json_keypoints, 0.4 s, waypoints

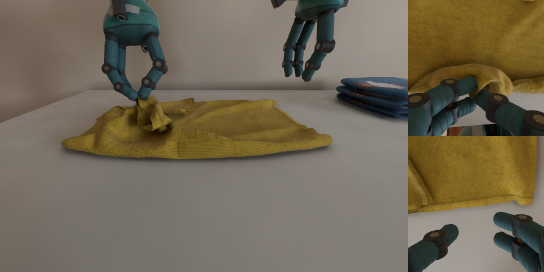R 542 -196 901, 0 0 -100, 100 -1 0, 36, tips 0 -27 146, 12 26 147, -12 26 147. L 465 109 875, -46 -10 -88, -1 -99 12, 0, tips 0 6 143, 12 -7 146, -12 -7 145. Base. Head 0 29. Camera 188 0 943, 88 0 -48, 0 -100 0
{"right": {"points": [542.4, -195.6, 1021.4, 514.1, -195.3, 901.5, 569.8, -195.8, 901.3], "thumb": [0.0, -26.8, 145.6], "index": [11.5, 26.0, 146.9], "middle": [-11.5, 26.0, 146.7]}, "left": {"points": [519.5, 121.1, 981.4, 464.9, 98.8, 876.5, 465.0, 118.7, 874.1], "thumb": [0.0, 6.1, 143.4], "index": [11.5, -6.7, 145.7], "middle": [-11.5, -6.9, 145.3]}, "base": [0.0, 0.0, 0.000], "head": [0.000, 0.498]}

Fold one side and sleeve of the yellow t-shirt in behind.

{"right": {"points": [542.4, -195.6, 1021.1, 513.9, -195.2, 901.2, 570.0, -195.7, 901.0], "thumb": [0.0, -27.2, 145.5], "index": [11.5, 26.5, 146.8], "middle": [-11.5, 26.4, 146.6]}, "left": {"points": [553.4, 122.0, 953.8, 489.4, 96.9, 854.9, 489.6, 117.2, 851.8], "thumb": [0.0, 0.3, 141.0], "index": [11.5, 0.1, 142.8], "middle": [-11.5, -1.2, 143.1]}}
